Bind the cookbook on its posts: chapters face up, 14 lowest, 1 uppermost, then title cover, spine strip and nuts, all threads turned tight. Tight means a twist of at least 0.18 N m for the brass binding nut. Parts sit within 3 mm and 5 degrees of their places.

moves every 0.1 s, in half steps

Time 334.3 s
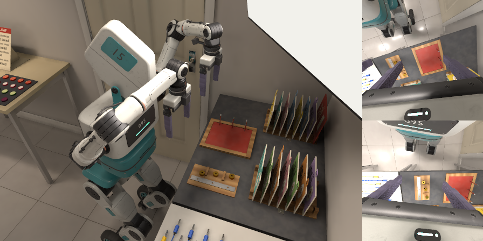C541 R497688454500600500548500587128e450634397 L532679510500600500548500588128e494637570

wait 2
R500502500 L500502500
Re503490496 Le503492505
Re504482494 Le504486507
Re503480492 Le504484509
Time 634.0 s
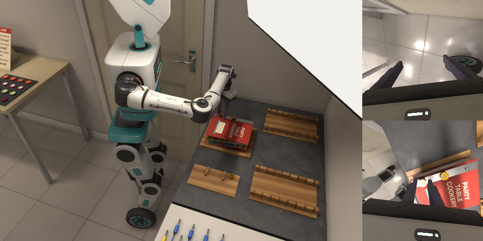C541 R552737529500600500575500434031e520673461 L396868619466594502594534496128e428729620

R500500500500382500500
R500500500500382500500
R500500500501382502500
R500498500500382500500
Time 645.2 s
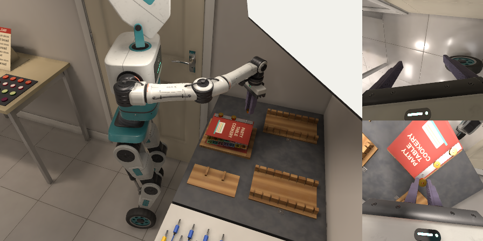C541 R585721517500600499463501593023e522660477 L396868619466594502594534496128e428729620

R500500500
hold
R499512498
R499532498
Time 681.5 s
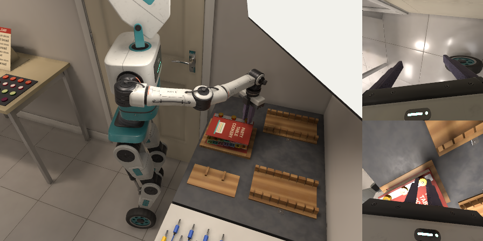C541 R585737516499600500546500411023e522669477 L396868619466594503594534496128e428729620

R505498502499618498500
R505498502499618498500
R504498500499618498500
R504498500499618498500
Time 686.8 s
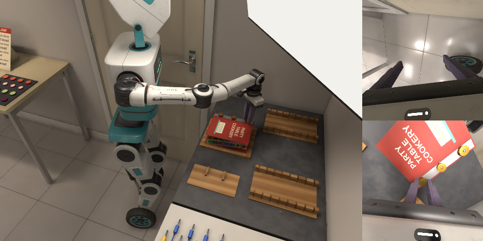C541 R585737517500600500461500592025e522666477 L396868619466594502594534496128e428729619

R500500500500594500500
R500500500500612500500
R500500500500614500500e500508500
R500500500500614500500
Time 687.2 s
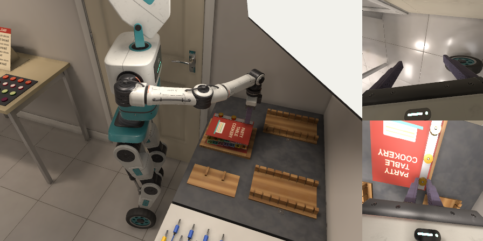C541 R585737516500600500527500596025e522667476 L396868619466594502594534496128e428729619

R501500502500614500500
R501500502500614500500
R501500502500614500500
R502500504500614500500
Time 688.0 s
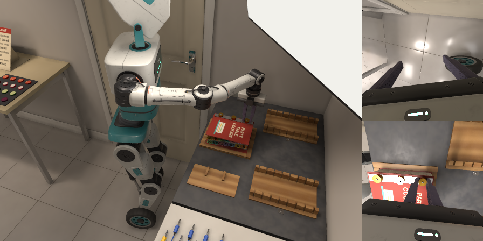C541 R585737517499600500586501450025e522668477 L396868619466594502594534496128e428729619

R503498501499614498500
R502500499500614500500
R502500499500614500500
R502498499500614500500
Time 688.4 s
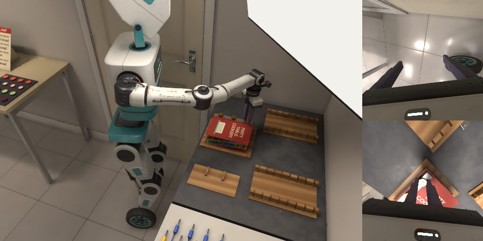C541 R585737517500600500518500402023e522668477 L396868619466594502594534496128e428729619

R502498499499614498500
R501498502499614498500
R501498502500614500500e501508506
R501498502500614500500
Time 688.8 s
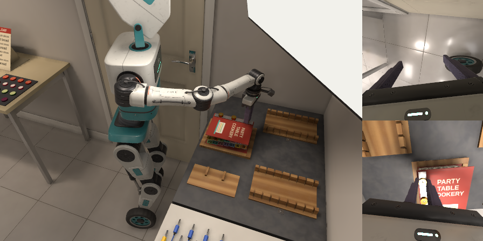C541 R585737516500600500437500422023e521670476 L396868619466594502594534496128e428729620

R501498502500606500500
R501498502500566500500
R501498502500524500500
hold
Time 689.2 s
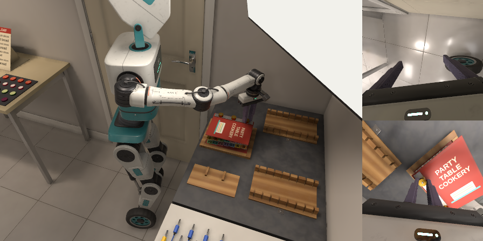C541 R585737516500600500408500461024e521670477 L396868619466594502594534496128e427729620

hold
R503498501500504500514
hold
hold
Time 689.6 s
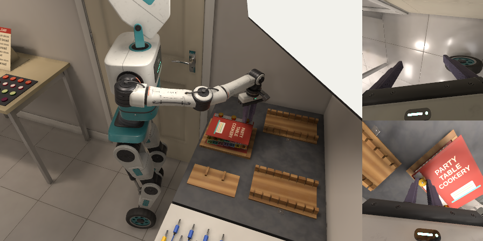C541 R585737516499600500407499462024e521670477 L396868619466594502594534496128e427729620

hold
hold
hold
R500496500
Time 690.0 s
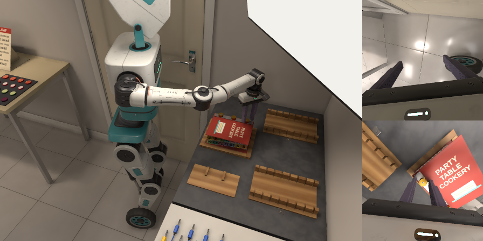C541 R585736517500600500407500463038e521670477 L396868619466594502594534496128e427729620

R498474501
R493450499500500500507
R469442491
R440446483500500500509
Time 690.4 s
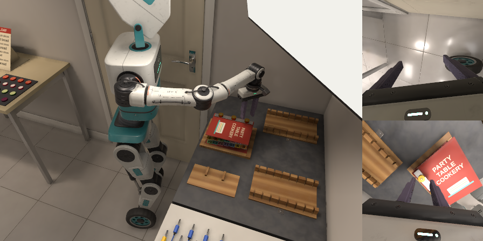C541 R582727516500600500407500463045e522667472 L396868619466594502594534496128e428729620

R418458474
R408472472501500502506
R414480475e483500424
R429486479e485488443
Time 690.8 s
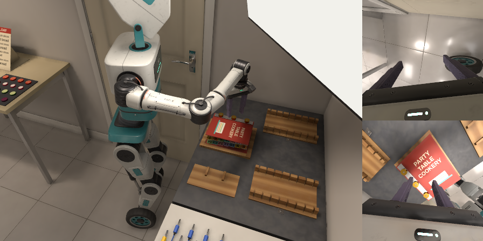C541 R564720510501600500407501463060e519667452 L396868619466594502594534496128e427729620

R456492488e489494468
hold
R497502499
hold
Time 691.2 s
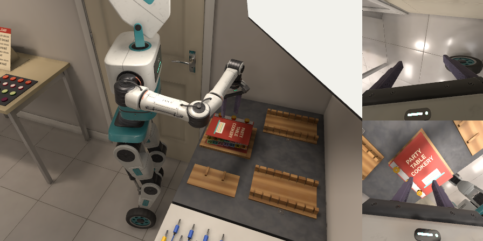C541 R559719509500600500407500463060e517667448 L396868619466594503594534496128e428729619

hold
hold
hold
hold
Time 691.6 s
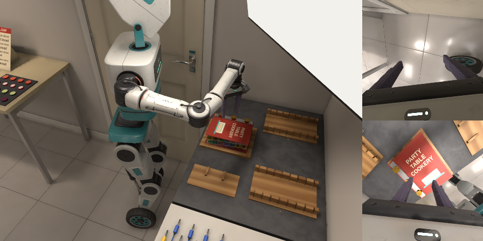C541 R559719509500600500407500463060e517667448 L396868619466594502594534496128e428730619

hold
hold
hold
hold
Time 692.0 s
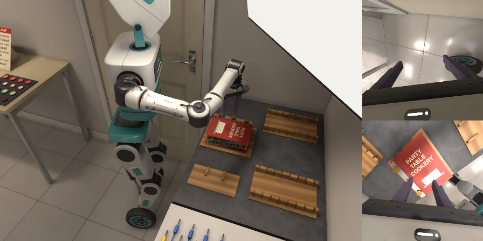C541 R559719509500600500407500463060e517667448 L396868619466594502594534496128e428730619

done
